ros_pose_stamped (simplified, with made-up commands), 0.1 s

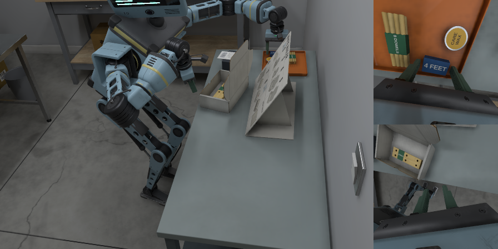R 410 -206 982, 9 26 -96, 57 -80 -17, 33. L 575 435 825, -1 -1 -100, -98 -20 1, 74. Base. Camera 1046 -1347 1832, -40 67 -62, 89 44 -10
right_pose: {position: {x: 0.4100, y: -0.2061, z: 0.9824}, orientation: {x: -0.946, y: -0.291, z: -0.082, w: 0.115}}
right_gripper: {position: 0.0330}
left_pose: {position: {x: 0.5749, y: 0.4352, z: 0.8249}, orientation: {x: 0.776, y: -0.631, z: -0.001, w: 0.004}}
left_gripper: {position: 0.0741}
base: {forward: 0.0000, left: 0.0000, turn_left: 0.000}

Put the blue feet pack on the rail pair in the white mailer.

right_pose: {position: {x: 0.4102, y: -0.2059, z: 0.9824}, orientation: {x: -0.946, y: -0.291, z: -0.082, w: 0.114}}
left_pose: {position: {x: 0.5751, y: 0.4357, z: 0.8180}, orientation: {x: 0.776, y: -0.631, z: 0.001, w: 0.004}}
base: {forward: -0.0001, left: -0.0001, turn_left: 0.000}
